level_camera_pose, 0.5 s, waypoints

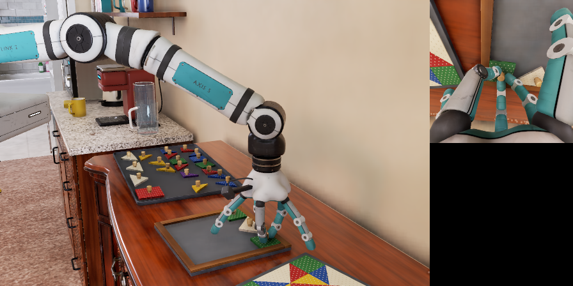R 103 468 904, 0 100 0, 35 0 94, 11, tips 0 -13 147, 103 -33 136, 8 11 148, -9 12 147, -103 -34 136. Camera 499, 0 28 96, 100 1 0
R526617476500600500535500594011t500500500i500500500m500500500r500500500l500500500

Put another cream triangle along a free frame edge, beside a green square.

R526615476500600500535500594030t500490499i506498496m506508499r494508500l494498496
